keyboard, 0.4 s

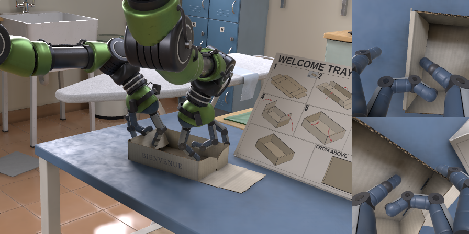R 98 481 1244, 27 96 9, 96 -28 8, 20, tips 0 -24 144, 12 49 146, -12 -22 98. L -54 467 1303, 14 97 20, 83 0 -56, 23, tips 0 24 145, 12 -54 147, -12 23 95. Base. Camera 504, 1 30 96, 100 -5 0

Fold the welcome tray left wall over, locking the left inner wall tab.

R> z18 L> x19 thumb 0 -8 1 index 0 19 1
